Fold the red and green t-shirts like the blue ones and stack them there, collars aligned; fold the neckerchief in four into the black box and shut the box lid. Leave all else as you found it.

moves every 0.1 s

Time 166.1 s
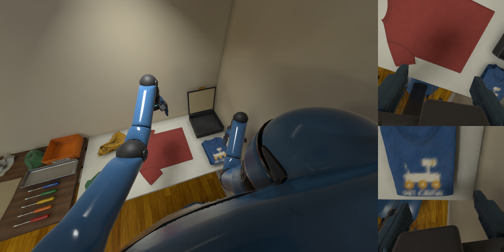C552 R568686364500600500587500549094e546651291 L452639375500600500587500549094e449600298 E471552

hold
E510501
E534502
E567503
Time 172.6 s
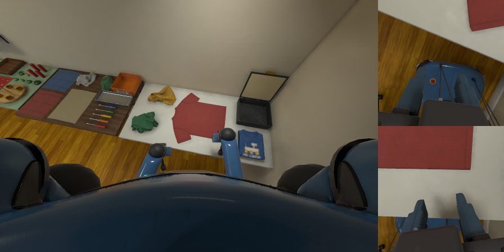C563 R546700326500597526600500500045e554649231 L461700306500597526600500500045e433644215 E500563

B506500493
B515500484
B524499475
L500501504 B531499469
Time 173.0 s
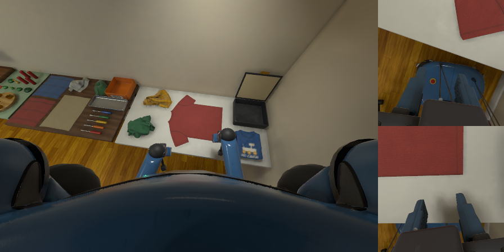C563 R546700327500596526600500500045e554649232 L461700306500596527600500500045e434644214 E500563

B534499464
B535499463
B533499465
B529499469
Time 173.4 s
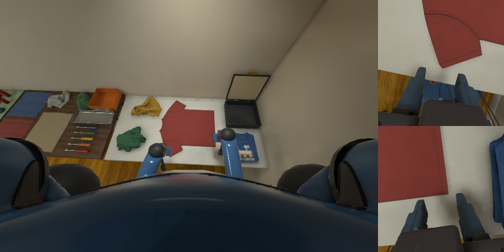C563 R546700325500597526600500500045e554649229 L461700305500597526600500500045e433644212 E500563

B522499476
B513500485
R500499498
hold
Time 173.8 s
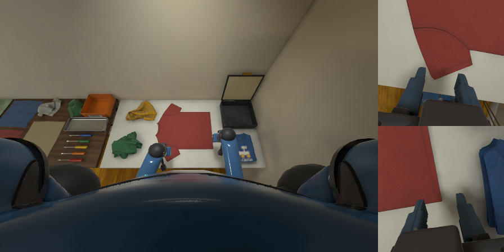C563 R546700325500597525600500500045e553649230 L461700305500597526600500500045e433644214 E500563

hold
hold
hold
hold
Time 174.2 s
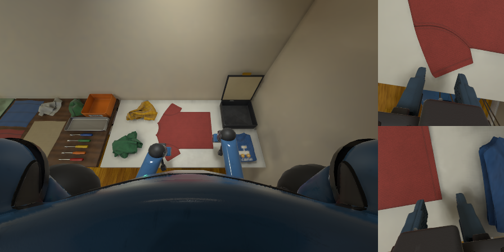C563 R546700326500597526600500500045e554649231 L461700306500597526600500500045e433644215 E500563

R500502501 L500501501
R500506500e500506500 L500506500e500506500
R500513499e500514500 L500513499e500514500
R500519499e500519500 L500520499e500519500
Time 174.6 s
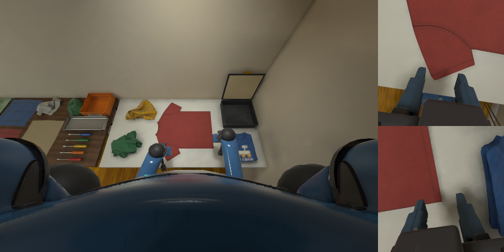C563 R546701326500597526600500500045e554648231 L461700306500597526600500500045e433643216 E500563

R500524500e500520500 L500525500e500520500
R500524500e500520500 L500524500e500520500
R500520501e500520500 L500520500e500520500
R500519500e500520500 L500518500e500520500
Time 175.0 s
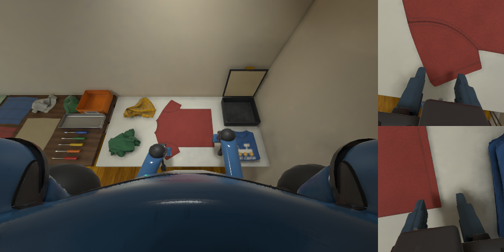C563 R546702326500597526600500500045e554648231 L461702305500597526600500500045e433643215 E500563

R500519500e500520500 L500519500e500520500
R500515499e500520500 L500515500e500520500
R500508500e500515500 L500508500e500515500
hold
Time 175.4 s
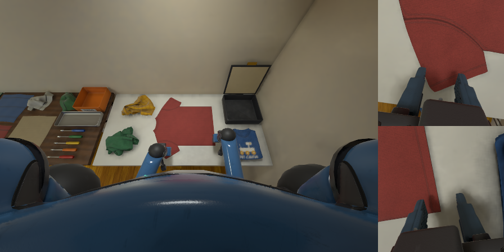C563 R546700326500597526600500500045e554649231 L461700306500597526600500500045e433644215 E500563

hold
hold
hold
R499501499501500500500 L500501499501500500500
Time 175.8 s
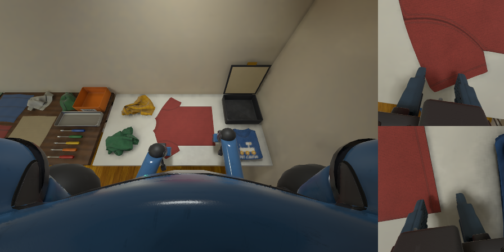C563 R546700326500597526600500500045e554649231 L461700306500596526600500500045e433644215 E500563

R498501499503500500497 L500502499503500500497
R496503499505500500500 L501503500505500500500
R494504499507500500500 L501504500508500500500
R493505498510500500500 L501504498510500500500
